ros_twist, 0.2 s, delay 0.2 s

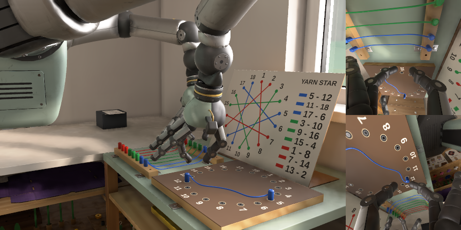R 413 -94 97, 0 27 -96, -97 23 7, 24, tips 0 -22 145, 23 103 129, 0 21 146, -23 103 129. L 511 100 97, -8 -27 -96, 100 -1 -8, 24, tips 0 22 145, 23 -100 131, 0 -20 146, -23 -100 131. Base. Camera 98 -721 313, 37 91 -17, 93 -37 0

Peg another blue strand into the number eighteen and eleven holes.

right_twist: {linear: {x: -0.091, y: 0.223, z: -0.001}, angular: {x: 0.01, y: -0.01, z: -0.48}}
right_gripper: {position: 0.024}
right_thumb: {thumb_x: 0.000, thumb_y: 0.000, thumb_z: 0.000}
right_index: {index_x: 0.000, index_y: 0.000, index_z: 0.000}
right_middle: {middle_x: 0.000, middle_y: 0.000, middle_z: 0.000}
right_ring: {ring_x: 0.000, ring_y: 0.000, ring_z: 0.000}
left_twist: {linear: {x: 0.083, y: 0.042, z: -0.003}, angular: {x: 0.00, y: 0.00, z: -0.66}}
left_gripper: {position: 0.025}
left_thumb: {thumb_x: 0.000, thumb_y: 0.000, thumb_z: 0.000}
left_index: {index_x: 0.000, index_y: 0.000, index_z: 0.000}
left_middle: {middle_x: 0.000, middle_y: 0.000, middle_z: 0.000}
left_ring: {ring_x: 0.000, ring_y: 0.000, ring_z: 0.000}
cmd_vel: {linear: {x: 0.000, y: 0.000}, angular: {z: 0.00}}
